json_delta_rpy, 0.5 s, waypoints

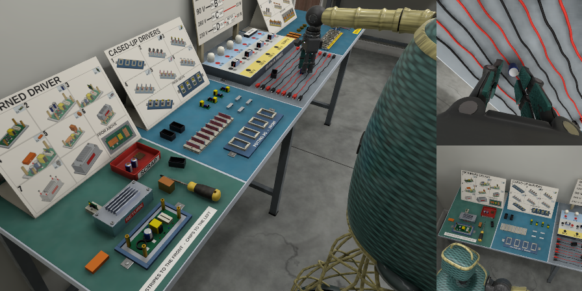R 542 -836 37, 0 0 -100, 57 -82 0, 34. Base. Camera 197 647 726, 37 -69 -62, -87 -49 3

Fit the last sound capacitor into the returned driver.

{"arm": {"position": {"x": -0.6, "y": 0.7, "z": 0.0}, "rotation": {"roll": -0.2, "pitch": -0.1, "yaw": -0.1}, "grip": 0.14}, "base": {"forward": 0.1, "left": 0.1, "turn_left": 0.0}}
